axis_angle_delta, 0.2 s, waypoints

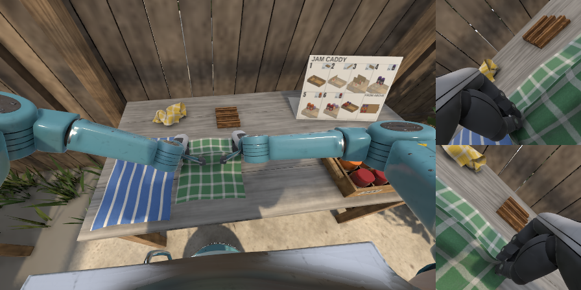R 484 -107 878, 10 0 -99, 99 2 10, 0, tips 14 35 124, 21 48 125, 4 48 125. L 482 90 878, 11 0 -99, -99 -2 -11, 0, tips 16 -35 124, 21 -46 124, 3 -44 124. Base. Camera 129 -6 1394, 60 -5 -80, -8 -100 0

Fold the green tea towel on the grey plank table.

right position: 1.9 0.1 3.4; rotation: 0.04 -1.00 0.00 4.4; thumb: 0.5 3.4 -1.7; index: -0.3 -2.1 -1.2; middle: 0.1 -1.0 -0.6
left position: 1.9 0.1 3.3; rotation: 0.05 -1.00 0.00 3.8; thumb: 0.3 -3.2 -1.5; index: -0.3 2.0 -1.1; middle: 0.2 0.8 -0.5
base: 0.0 0.0 0.0
